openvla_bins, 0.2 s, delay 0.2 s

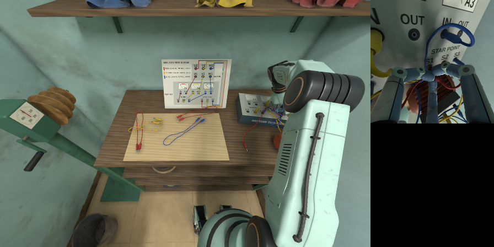R 552 -62 700, 48 71 52, 68 7 -73, 3, tips 0 -4 128, 12 0 133, -10 7 134. Base. Camera 1521, 0 -60 -80

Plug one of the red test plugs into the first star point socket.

128 128 128 127 129 129 38 128 122 130 135 132 131 121 132 130 128 128 128
